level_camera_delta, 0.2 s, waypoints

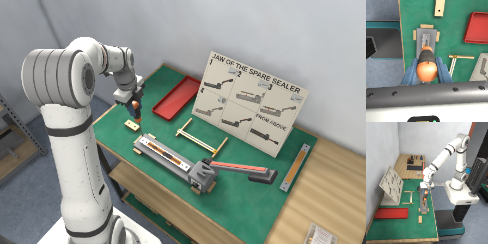R -196 737 652, 5 100 -2, 46 -1 89, 31. Base. Camera 978, -2 78 62, 100 3 0

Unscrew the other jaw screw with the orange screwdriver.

R497513501500510500491
